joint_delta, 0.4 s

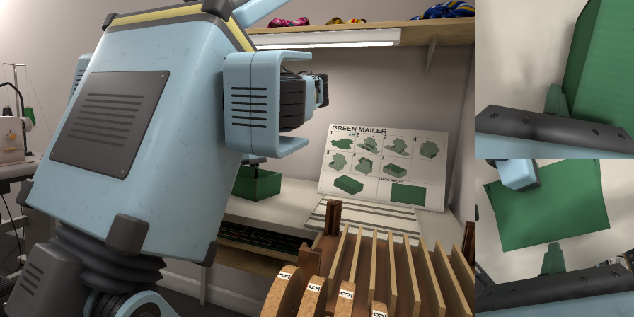R joints 125 -6 -96 86 89 -85 99, 442 117 138, 15 -2 -99, -11 -99 0, 0. L joints 102 19 -81 63 84 -81 -55, 614 105 21, -4 -19 -98, -99 13 1, 0. Torso joints 389. Base. Camera -471 -528 335, 82 55 -17, 56 -83 5

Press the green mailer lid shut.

R462498475461470526467500 L492507500511493514512500 B500500500
